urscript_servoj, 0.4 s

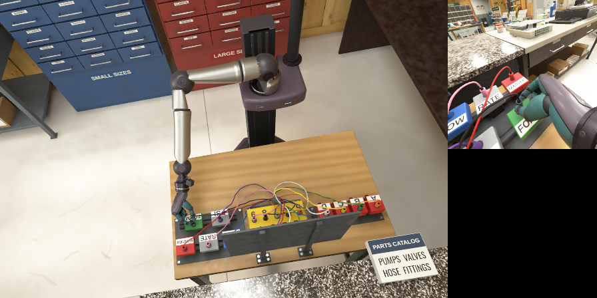R joints 84 84 52 78 4 0 -22, 570 -416 115, 56 38 -73, 58 -81 2, 4, tips 15 33 125, 16 59 126, 7 45 65, -10 42 58, -22 41 52. Torso joints 855. Base. Camera 1012 -174 1408, -51 -4 -86, 12 99 -12
servoj([1.4579, 1.4686, 0.9118, 1.3620, 0.0769, -0.0051, -0.3833])
rq_move(244)
set_thumb([0.015, 0.033, 0.125])
set_index([0.016, 0.059, 0.126])
set_middle([0.007, 0.045, 0.065])
set_ring([-0.010, 0.042, 0.058])
set_little([-0.022, 0.041, 0.052])
set_torso([0.855])
set_base([0.000, 0.000, 0.0000])

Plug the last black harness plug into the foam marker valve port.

servoj([1.4624, 1.4947, 0.9183, 1.3605, 0.0567, -0.0257, -0.4006])
rq_move(255)
set_thumb([0.016, 0.042, 0.122])
set_index([0.018, 0.049, 0.124])
set_little([-0.021, 0.041, 0.051])
set_base([0.000, 0.000, -0.0001])
